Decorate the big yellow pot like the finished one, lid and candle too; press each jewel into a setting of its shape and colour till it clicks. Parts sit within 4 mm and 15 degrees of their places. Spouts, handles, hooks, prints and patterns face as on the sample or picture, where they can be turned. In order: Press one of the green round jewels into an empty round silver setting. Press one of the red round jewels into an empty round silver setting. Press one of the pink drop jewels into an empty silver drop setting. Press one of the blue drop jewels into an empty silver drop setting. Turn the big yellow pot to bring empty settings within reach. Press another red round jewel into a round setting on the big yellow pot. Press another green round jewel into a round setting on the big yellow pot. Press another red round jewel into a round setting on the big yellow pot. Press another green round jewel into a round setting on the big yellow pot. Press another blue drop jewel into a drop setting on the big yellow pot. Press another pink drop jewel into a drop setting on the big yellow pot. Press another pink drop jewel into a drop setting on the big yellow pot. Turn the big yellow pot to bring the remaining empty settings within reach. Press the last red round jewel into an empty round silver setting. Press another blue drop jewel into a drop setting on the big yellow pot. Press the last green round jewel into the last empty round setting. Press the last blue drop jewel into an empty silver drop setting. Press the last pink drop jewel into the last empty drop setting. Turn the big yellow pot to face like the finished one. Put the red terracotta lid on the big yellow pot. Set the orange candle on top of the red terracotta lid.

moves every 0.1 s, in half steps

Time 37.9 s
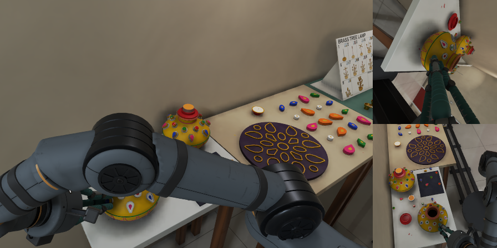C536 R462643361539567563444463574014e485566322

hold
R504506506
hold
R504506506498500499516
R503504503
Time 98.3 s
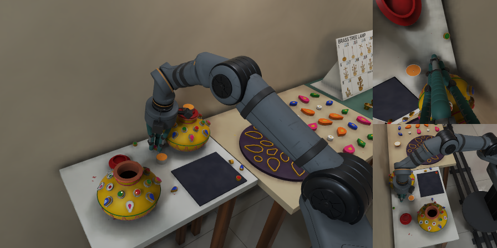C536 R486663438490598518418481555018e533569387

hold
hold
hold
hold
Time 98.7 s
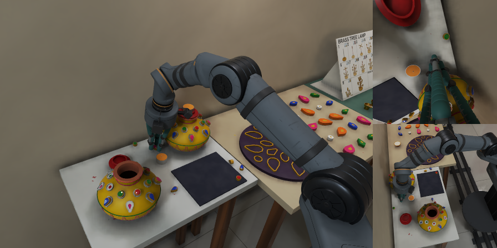C536 R486663438489598518418481554017e533569387

R502494494
R504478484502502501500
R510456470507506505500
R517442453514510508500
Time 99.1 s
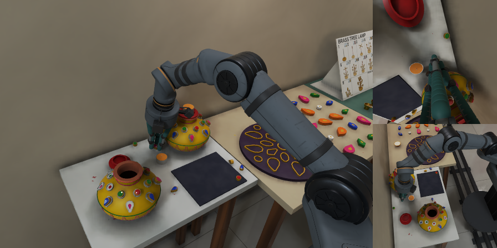C536 R487659435488597521420478556017e536563383

R521440437520514510500
R520442424521514511500e555438412
R517448414521516511500e553452407
R517452410521516511500
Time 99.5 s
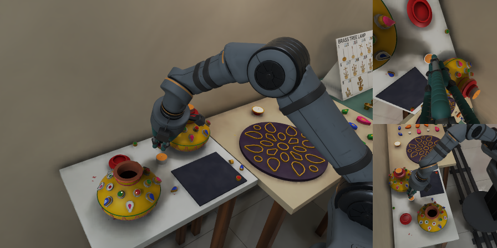C536 R492646420483591538428462559017e548550364

R514460406523516512500
R510466405523516512500
R505472403521516511500
R501476401521518511500
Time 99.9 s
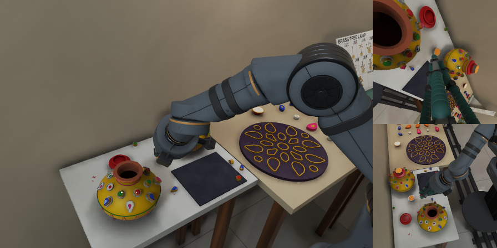C536 R495638400480581556439445558017e555545343

R497482400523518512500e488492422
R491488399525516512500e469494433
R484496401523516512500e447504440
R477502402523518512500e428520438
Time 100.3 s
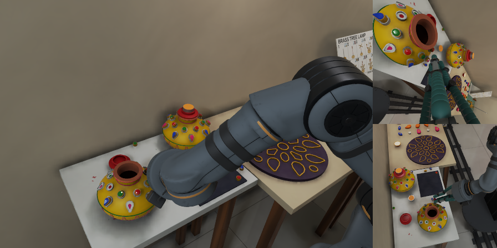C536 R494635381480569570451432554017e550545328

R469508406524516510500e412532436
R462518411524516510500e402546432
R456522426519514508500e408552439
R457524442511508505500e421544451
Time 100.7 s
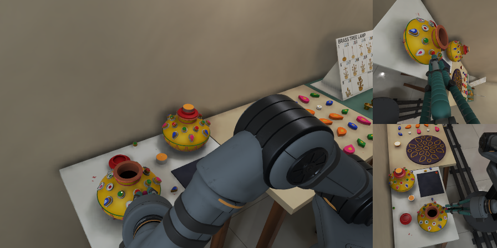C536 R487637361485554583463419546017e531553314

R461524463505502504500e439526469
R466524482e459522483
R478516495
R492506499
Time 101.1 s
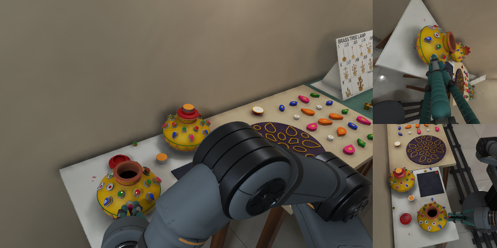C536 R479642354486551585466417544017e521559310

hold
hold
hold
R499506508504498491500
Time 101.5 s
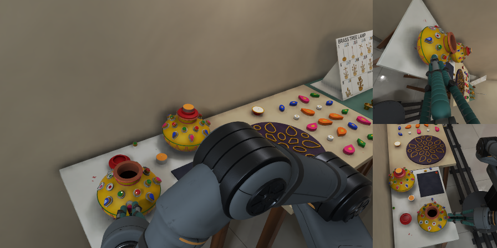C536 R479642354485551585466417544017e521558310

R498510516508494486500
R496510516506496490500
R498508510
R499508508
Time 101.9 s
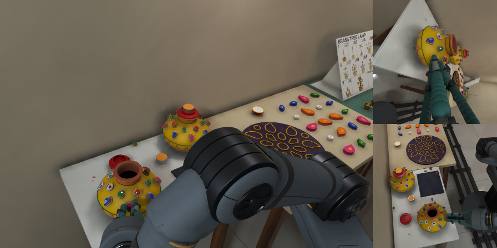C536 R478644357487549586459418540017e519561310

R497510512
R498512514
R497514518
R497516518
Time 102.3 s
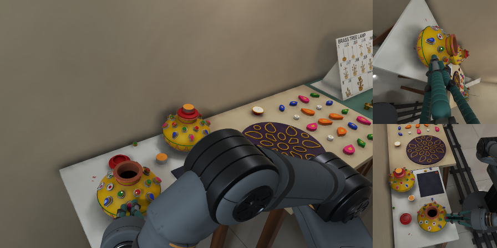C536 R478645358486548586459418539017e518562310

R497514518
R499510513
R499506508
hold
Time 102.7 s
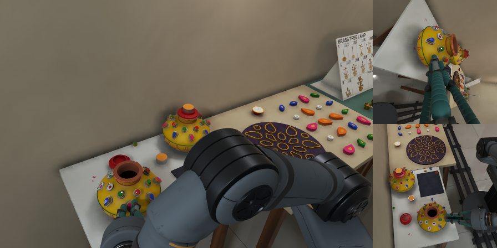C536 R478645358486549586459418540017e518561310

hold
R500504504500500500513
R501502503
hold
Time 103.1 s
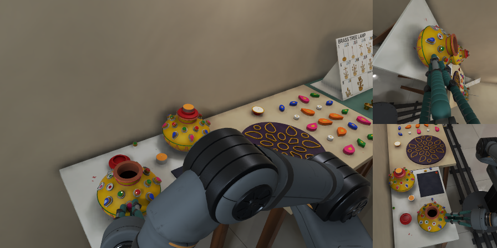C536 R478645358486549586459418540020e519561310

R500500500
R502496496
R502494490
R502492484
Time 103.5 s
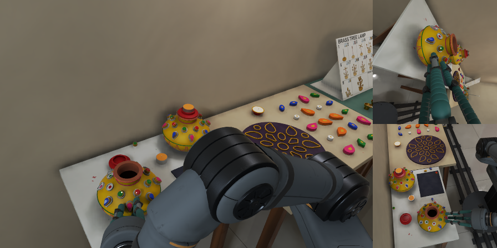C536 R478644357486549586459418540030e519561310

R501490481
R501494487
hold
hold
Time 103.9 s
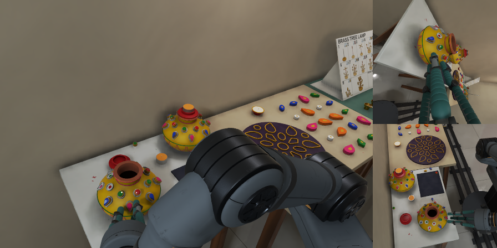C536 R479643354486549586459418540030e519560308

R500484496494500500540
R501468492488500497540
R501466503477500497540
R496472520469500496540
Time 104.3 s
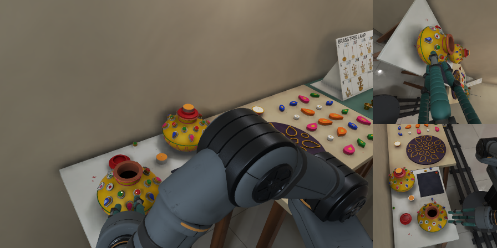C536 R479638353487557581458423547043e523553312

R494476530464500494540
R494480530462500493540
R494482530464500494532
R494482532464500494500
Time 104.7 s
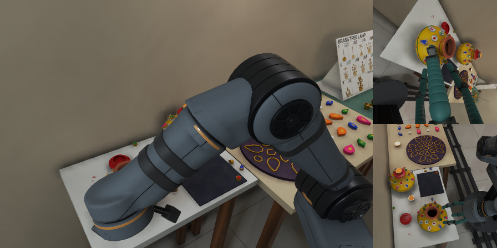C536 R478634360490577563454440566078e531542326

R494482532463500496500
R495482533463500496500
R495484535464500494500
R493486534464500494500
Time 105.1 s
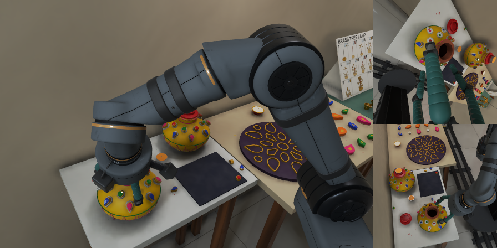C536 R476630367494592539453463580092e534538339

R493488534464500494500
R495488535465500495500
R494490536465500495500
R495496535465500497500
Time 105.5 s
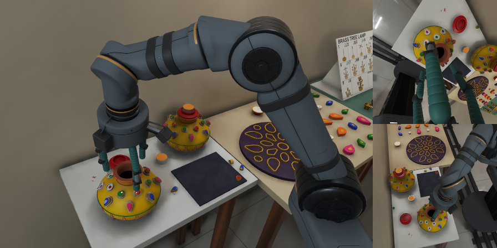C536 R475627374499599512452488587092e531539351

R494508530476500497500
R497518523488498497500
R498514510
hold
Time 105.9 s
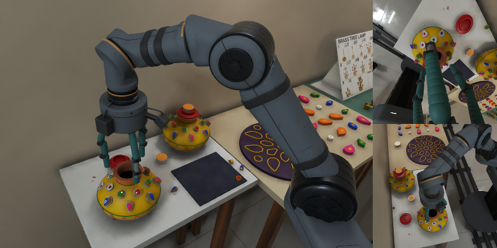C536 R474629379501600500451501587092e527543358

hold
hold
hold
R499514502
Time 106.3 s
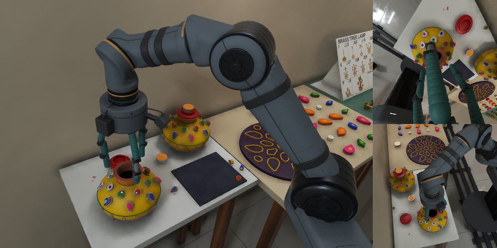C536 R474629379500600500451500587092e527543357

R497528501
R497528501
R500520500
R500510500
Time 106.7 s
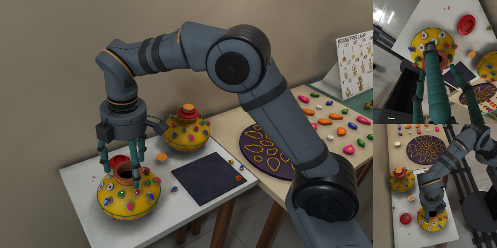C536 R474634379501600500451500587092e526545358

hold
hold
hold
R500500500499502502471
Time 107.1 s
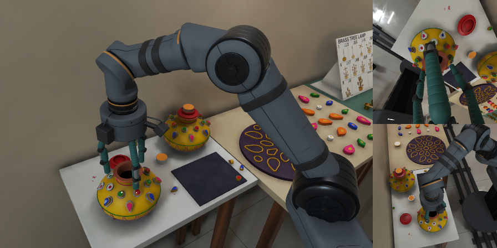C536 R473635379500600500451500587092e526545358

hold
R502500501500502500500
hold
R501500498500504500500
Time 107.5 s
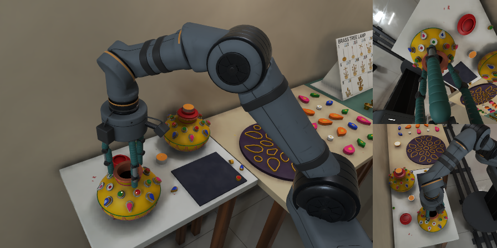C536 R474635379500600500452500588074e526545358

R500500500500508500500
R501498503500524500500e503510503
R500498500500544500500
R500496500500568500500
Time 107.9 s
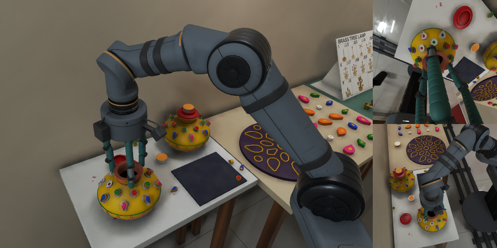C536 R474635379500600500475500597072e527546358

R501496498500588500500
R500496500499598502500
R501496498499600502500
R500496500500598500500
